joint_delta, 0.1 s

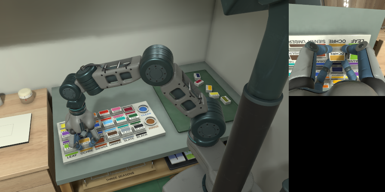R joints 2 -64 33 84 0 63 18, 441 385 41, 0 0 -100, 73 68 0, 42, tips 0 -30 157, 31 0 157, 0 31 157, -32 0 157. Torso joints 530. Base. Camera -250 427 774, 72 -31 -62, -39 -92 0

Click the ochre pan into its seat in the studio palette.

R499501502501500498505502t500498500i502500500m500502500r498500500 B500500500
